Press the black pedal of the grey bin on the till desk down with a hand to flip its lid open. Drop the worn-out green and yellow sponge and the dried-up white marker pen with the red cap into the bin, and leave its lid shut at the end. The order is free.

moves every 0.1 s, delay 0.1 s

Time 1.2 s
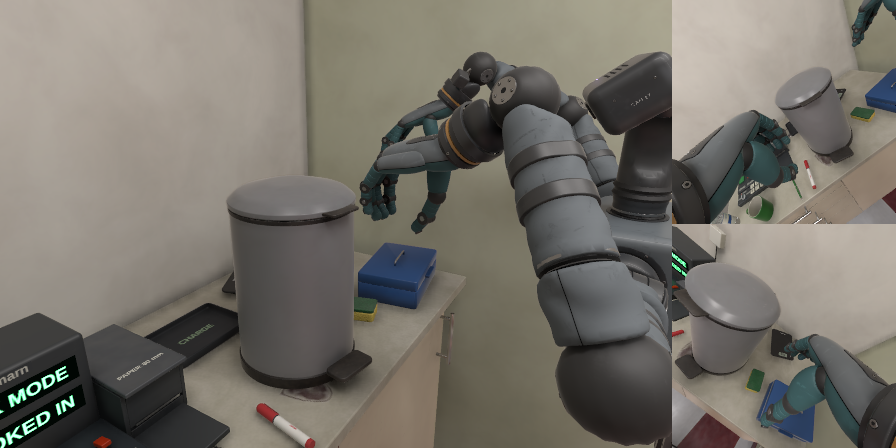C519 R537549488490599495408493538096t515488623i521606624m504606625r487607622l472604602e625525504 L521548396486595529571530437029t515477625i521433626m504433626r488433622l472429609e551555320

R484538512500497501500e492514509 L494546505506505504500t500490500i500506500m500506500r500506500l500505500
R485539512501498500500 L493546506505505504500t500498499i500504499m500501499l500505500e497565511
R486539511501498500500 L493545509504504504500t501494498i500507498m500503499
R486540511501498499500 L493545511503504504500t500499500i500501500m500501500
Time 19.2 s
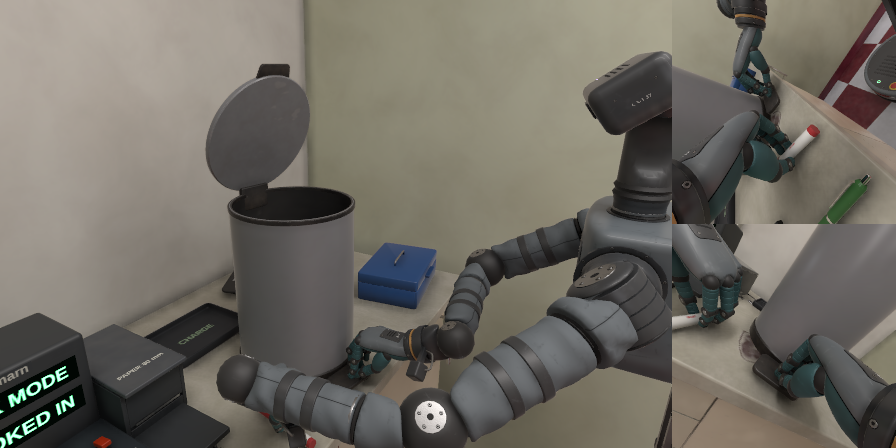C519 R508641439459589520425455548000t513548622i521552626m504553625r487551622l473553609e580602476 L477643410480594528431507428011t514467624i521441627m504442625r487448621l472446609e527598358

L502478501502498502500
L502464501502497502500
L502454502503496502500
L502447502503495502500
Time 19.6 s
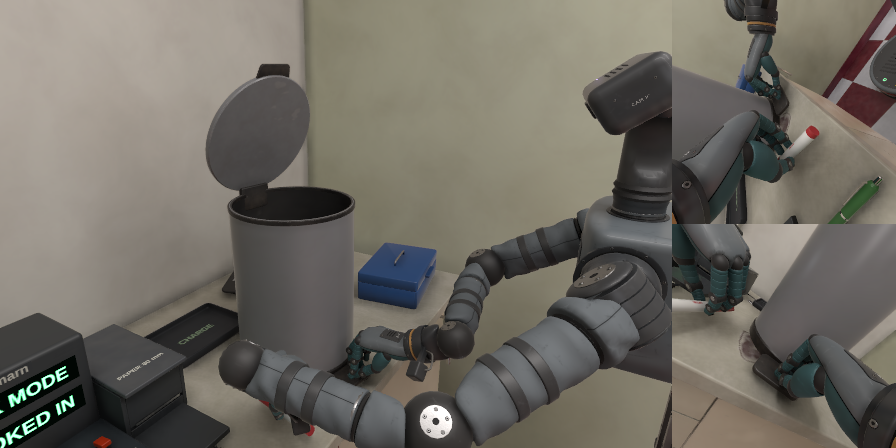C519 R508641439459589520425455549000t513548622i521552626m504553625r487551622l473553609e580602476 L477634410477593529433507426010t514467624i522441626m504443625r487448621l472446609e528596354

L501445501503494502500
L501444502503495502500
L502445503503495501500
L502445503502495501500
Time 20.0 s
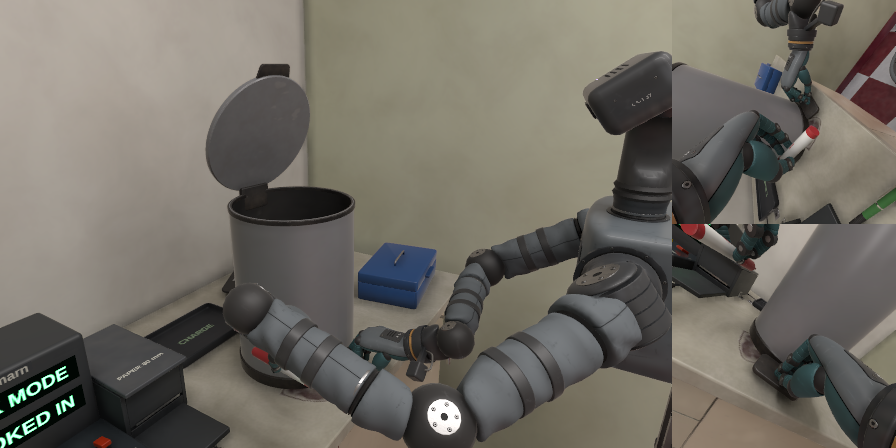C519 R508641439459589520425455548000t513548622i521552626m504553625r487551622l473553609e580602476 L477611411472591531439508421010t514467624i522441626m504443625r487448621l472446609e527590351

L503445504502495502500e493477503
L503445506502495502500
L502445507502495501500
L502447511502495501500
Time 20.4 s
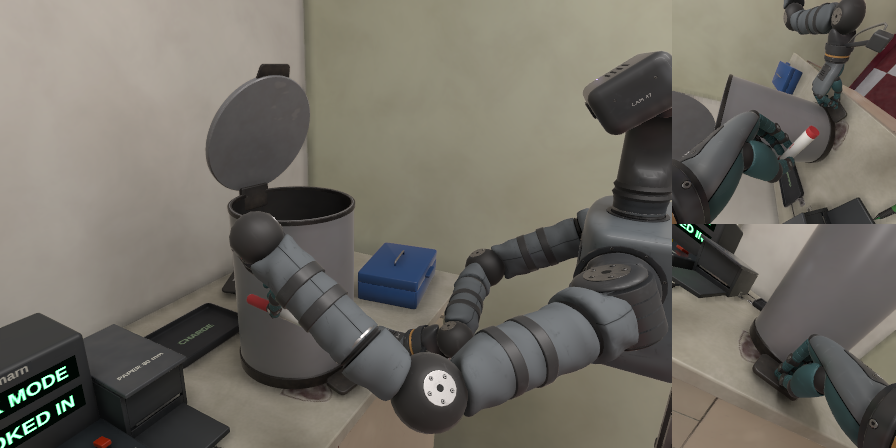C519 R508641439459589520425455548000t513548622i521552626m504553625r487551622l473553609e580602476 L477586412467589532446510417010t514467624i522441626m504443625r487448621l472446609e524580353

L502447514501495502500
L503449520501495502500
L503451526501495501500
L503457534500495501500
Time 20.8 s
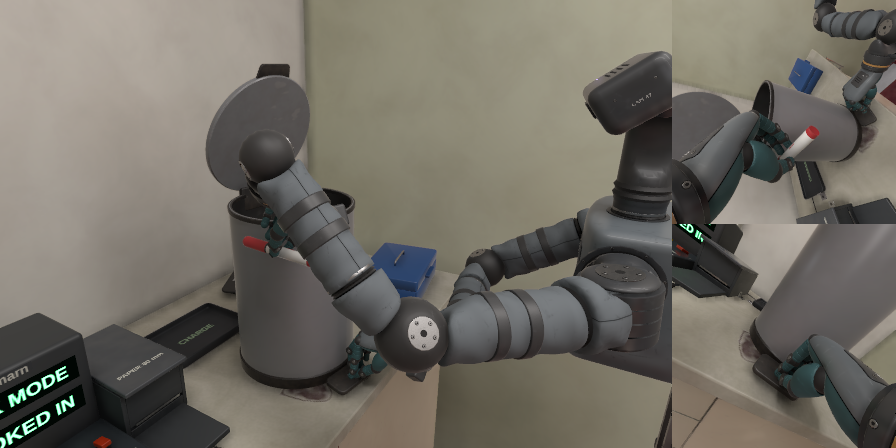C519 R508641439459589520425455549000t513548622i521552626m504553625r487551622l473553609e580602476 L478563418463587531452510413010t514467624i522441626m504443625r487448621l472446609e520567362

L503464541500495502500
L504476548499495502500t503487496i498512496m501502500
L504487553499496502500t503485495
L505499555498497503500t504483495i498513495m500503499
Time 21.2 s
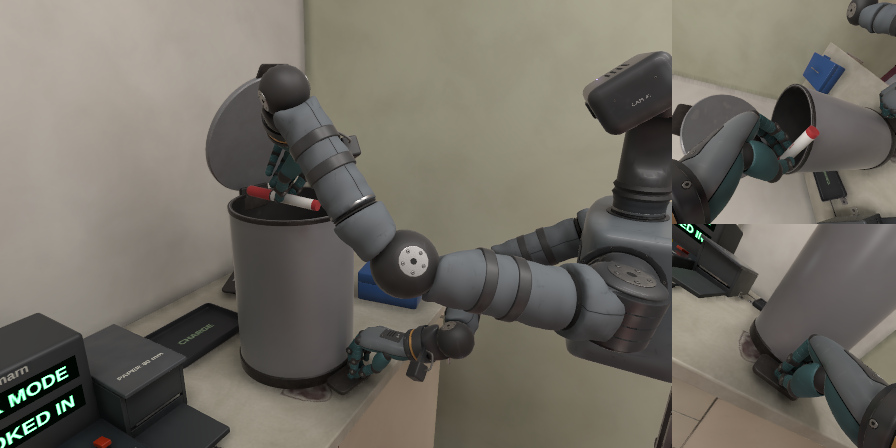C519 R508641439459589520425455548000t513548622i521552626m504553625r487551622l473553609e579602476 L479547435460587527458509410010t514467624i522441626m504443625r487448621l472446609e521553378

L506510552497497503500i499514495
L506520545497498502500
L506527536497499502500
L505525523498499502500t503486495i499513495m501502499
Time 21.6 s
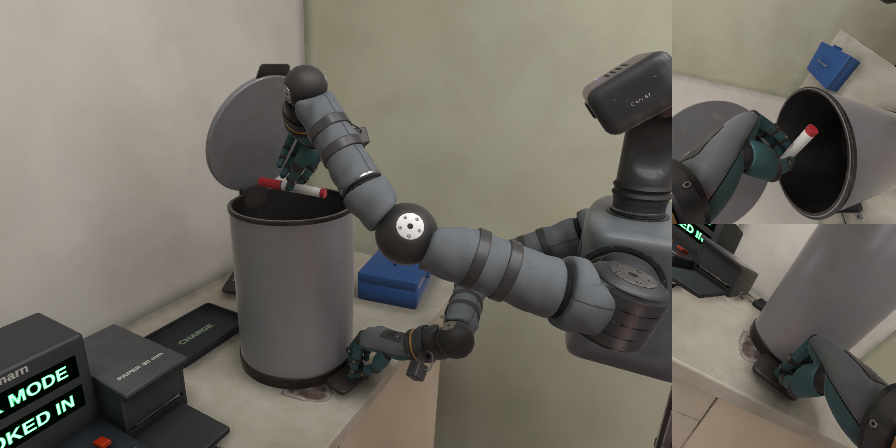C519 R508641439459589520425455548000t513548622i521552626m504553625r487551622l473553609e579602476 L480551458456587522462504408009t515466624i521441626m504443625r487448621l472446609e523551392

L504518511499499502500t502489497i499511496m501501500
L502509503499500501500
hold
hold
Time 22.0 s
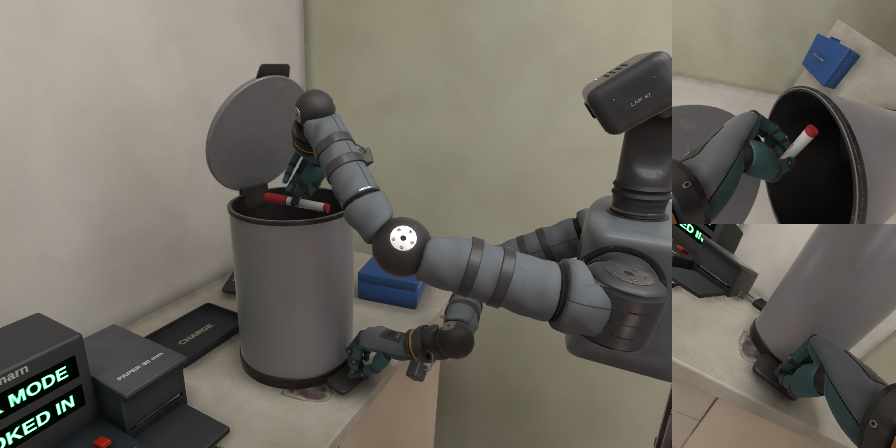C519 R508641439459589520425455548000t513548622i521552626m504553625r487551622l473553609e579602476 L481559464454587519463500407010t515467624i521441626m504443625r487448621l472446609e522557394

L502499501t502491497i500508497
L502498501t501497499i500503499m500501500
L502497500t500501500i500499500m500499500l500499500
L503496500t500501500i500498500m500498500r500498500l500498500
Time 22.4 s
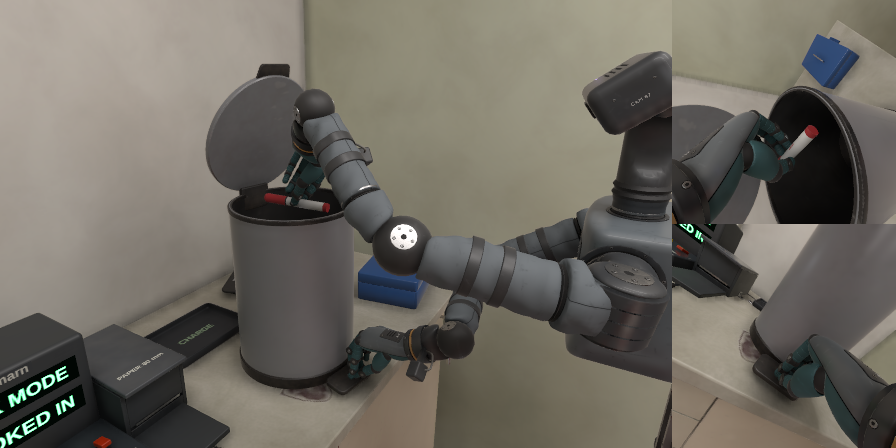C519 R508641439459589520425455548000t513548622i521552626m504553625r487551622l473553609e579602476 L481559464454587519463500407011t515468624i521441626m504443625r487448621l472446609e522556394

R503504502 L508491502t500502500i500498500m500497500r500497500l500497500
R503499502e503505501 L516486504t500501500r500496500l500497500e502491500
R503492502e504507501 L529483506t500505500i500494500m500493500r500491500l500490500
R503486501e503505501 L540482507t500510500i500489500m500488500r500487500l501488500
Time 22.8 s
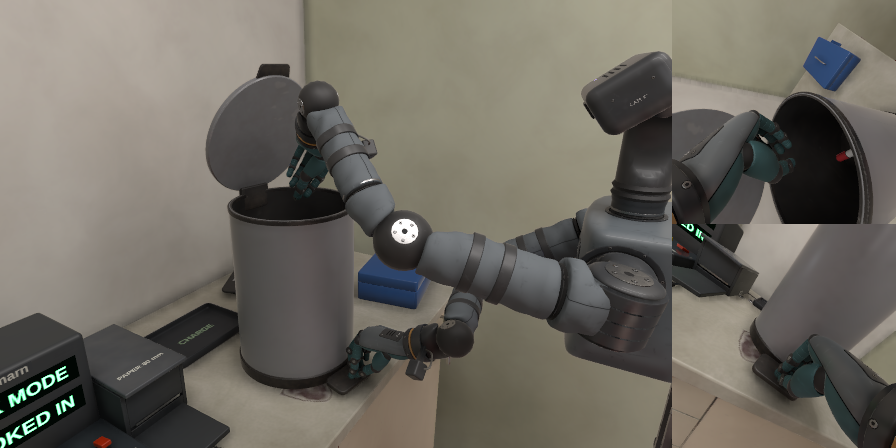C519 R508641439460590520425456549000t513547622i521552626m504552625r487551622l473553609e580603476 L484555465454587519463500407015t515470625i521439626m504440625r487445621l472443609e523554394

R502481501t504513495i499490496e500499501 L548484508t500514500i500485500m500486500r500484500l500482500
R502481501 L550487509t500516500i500484500m500485500r500482501l499483500
R505482501t504513495 L551491510t500517500i500483499m500483500r500480501l499479499
R508483501t504512496i500494498 L551493510i500488499m500486500l500485499
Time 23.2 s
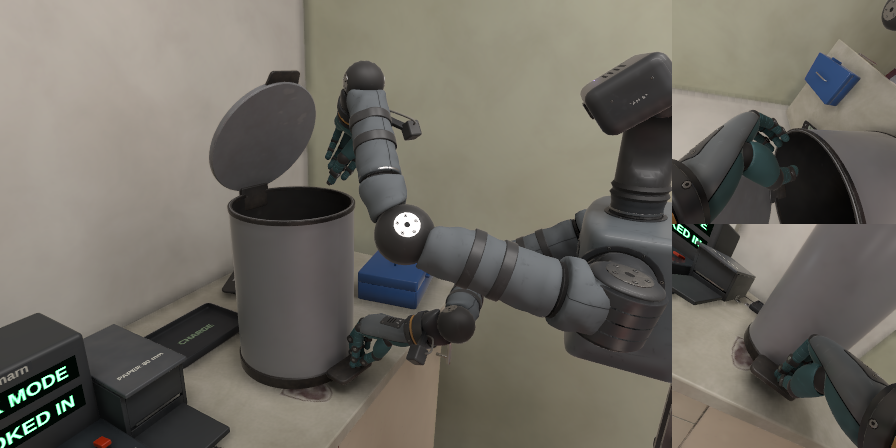C519 R509634440461590520425456549000t513546623i521551626m504552625r487551622l473553609e580603477 L503548468453586519463500407044t515483625i521423626m504425625r487427621l472424610e524552395

R515484502t503504498i500500499m500502499r500505500l499505500 L547495509r500490499
R521484502t503500500i500499499m500500499r500502500l500502500 L542496508
R525484502t501488501i500502498m500507500r500508500l499507500 L531498506l501500500
R525486503t501493501i501504500m500501501r500501500l500501500 L520498504r500499500
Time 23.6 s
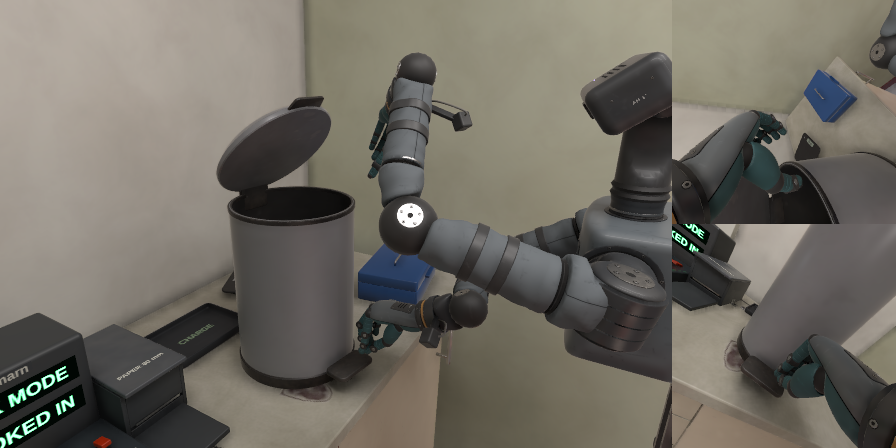C519 R515627440461590520425456549000t513545623i521552626m504553625r487554622l472556609e581602479 L523546472453586519463500407069t515495625i521411625m504411625r487411621l472409609e526550399

R522489502t501490501i501510501m500506501r500506500l500506500 L510499502
R517492502t501489500i500514500m500509500r500509500l500507500
R512495501t501485500i500516500m500513500r500514500l500513500e500496504
R507497500t501483500i499516499m500514500r500516500l499516500
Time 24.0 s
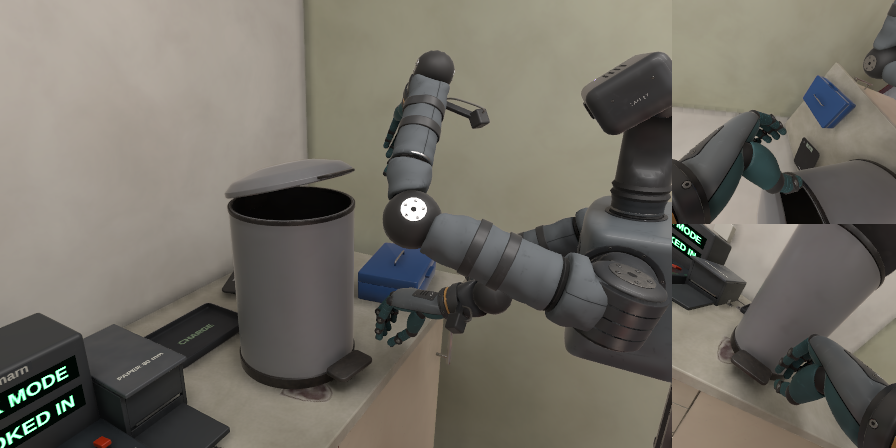C519 R524621441460590520425456549012t514533624i522561626m504560625r487560622l472562610e582602482 L528545473454587519463500407069t514495625i521411625m504411625r487410621l473409609e527550401

R504498500t500483500i499517500m500515500r500517500l499517500
Rt500482500i500517500m500517500r501513500l500519499
R501500500t500486500i500513500m500516500r500514500l501514499
Rt500492500
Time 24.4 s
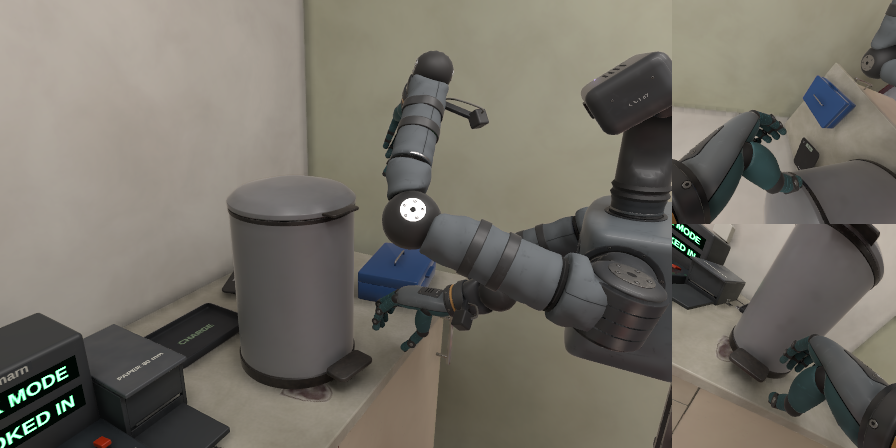C519 R526621441461590520425456549054t515512624i521582626m504579625r487581622l471584610e582601483 L528545473454587519463500407069t514495625i521411625m504411625r487410621l473409609e526550401

hold
hold
R501500499
hold
hold
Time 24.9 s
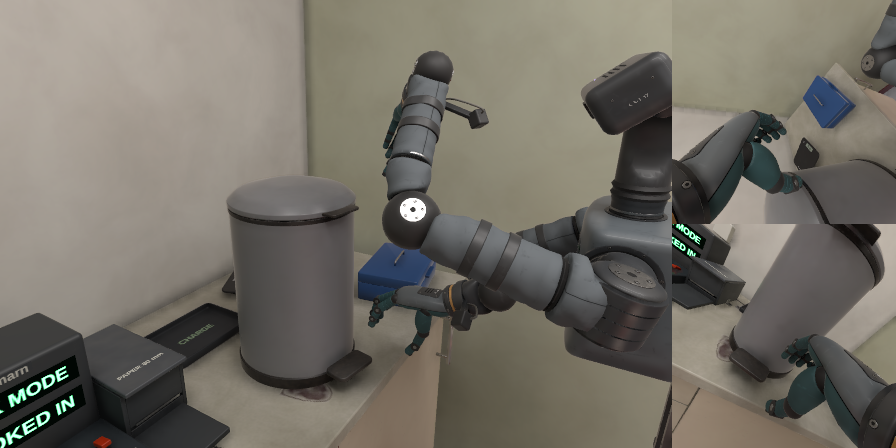C519 R525621441461590520425456549070t515504624i521589626m504590625r487590622l472591609e582601483 L528545473454587519463500407069t514495625i521411625m504411625r487410621l473409609e526550401

hold
hold
hold
hold
